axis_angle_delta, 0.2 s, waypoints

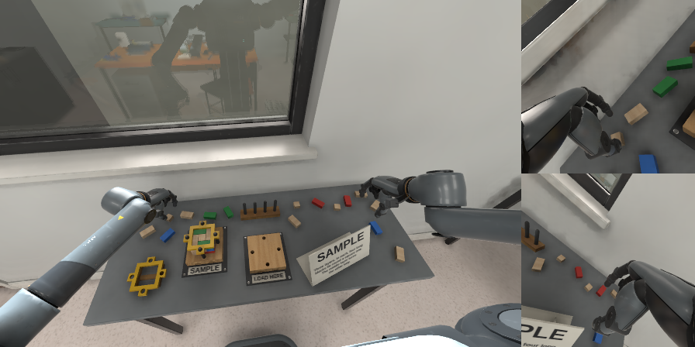R 448 -405 996, -1 -1 -100, 100 0 -1, 40, tips 17 8 124, 27 85 125, 6 44 75, -13 40 67. L 602 282 864, 1 0 -100, -95 30 -1, 27, tips 17 -16 124, 26 -76 125, 6 -44 75, -13 -40 67. Base. Camera 130 -11 1516, 68 -9 -72, -13 -99 0

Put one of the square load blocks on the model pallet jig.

right position: 0.0 0.0 0.0; rotation: -0.54 -0.73 0.42 0.1; gripper: 4.0; thumb: 0.0 0.0 0.0; index: 0.0 0.0 0.0; middle: 0.0 0.0 0.1; ring: 0.0 0.0 0.0
left position: 0.0 0.0 0.0; thumb: 0.0 0.0 0.0; index: 0.0 0.0 0.0; middle: 0.0 0.0 0.0; ring: 0.0 0.0 0.0
base: 0.0 0.0 0.0
